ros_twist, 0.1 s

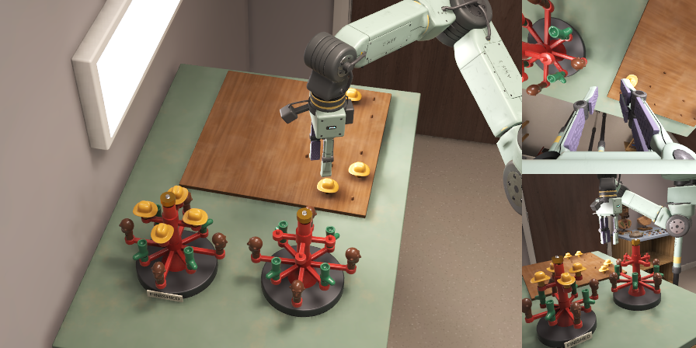R 626 83 177, 1 1 -100, 48 -88 0, 36. Base. Camera 300 1208 1320, 26 -65 -71, -93 -36 -2

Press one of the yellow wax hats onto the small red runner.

twist: {linear: {x: 0.025, y: -0.177, z: -0.193}, angular: {x: -0.04, y: 0.01, z: -0.94}}
gripper: {position: 0.036}
cmd_vel: {linear: {x: 0.000, y: 0.000}, angular: {z: 0.00}}
